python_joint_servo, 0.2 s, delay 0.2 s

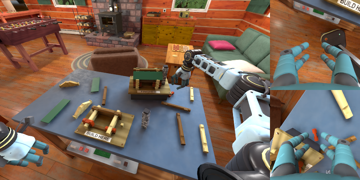R joints 81 64 -82 57 -90 80 -17, 545 -526 102, 13 4 -99, -98 -16 -14, 30, tips 19 -23 131, 19 23 131, -19 23 131, -19 -23 131. L joints 86 70 -84 128 -90 92 -54, 381 243 140, 0 0 -100, -37 -93 0, 31, tips 18 24 131, 19 -23 131, -19 -24 131, -19 24 131. Torso joints 665. Base. Head -23 42. Camera 130 -34 572, 68 -29 -67, -39 -92 0
right.servo_j([1.413, 1.109, -1.426, 0.991, -1.578, 1.405, -0.289])
right.gripper.move(0.030)
right.move_thumb(0.019, -0.023, 0.131)
right.move_index(0.019, 0.023, 0.131)
right.move_middle(-0.019, 0.023, 0.131)
right.move_ring(-0.019, -0.023, 0.131)
left.servo_j([1.496, 1.223, -1.463, 2.227, -1.573, 1.612, -0.951])
left.gripper.move(0.031)
left.move_thumb(0.018, 0.024, 0.131)
left.move_index(0.019, -0.023, 0.131)
left.move_middle(-0.019, -0.024, 0.131)
left.move_ring(-0.019, 0.024, 0.131)
torso.move(0.665)
base.move(0.000, 0.000, 0.000)
head.move(-0.401, 0.732)

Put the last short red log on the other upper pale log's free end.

right.servo_j([1.358, 0.889, -1.437, 0.611, -1.585, 1.364, -0.433])
right.gripper.move(0.031)
right.move_index(0.019, 0.024, 0.131)
right.move_ring(-0.019, -0.024, 0.131)
left.servo_j([1.496, 1.225, -1.463, 2.229, -1.572, 1.612, -0.951])
left.move_index(0.019, -0.024, 0.131)
left.move_ring(-0.019, 0.025, 0.131)
